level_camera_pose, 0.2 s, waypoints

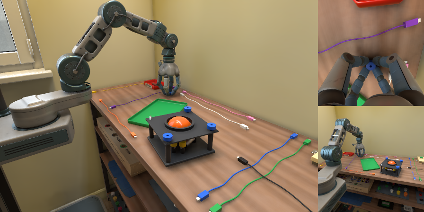R 43 326 973, -1 100 0, 95 0 -32, 19, tips 0 -20 156, 19 0 157, 0 18 157, -19 0 157. Base. Camera 345, -1 38 92, 100 3 0
R511581493499600500595500468019t500500500i500500500m500500500r500500500 B500500500

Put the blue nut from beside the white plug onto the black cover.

R511579493500600500595500470004t500508496i485500493m500486493r515500493
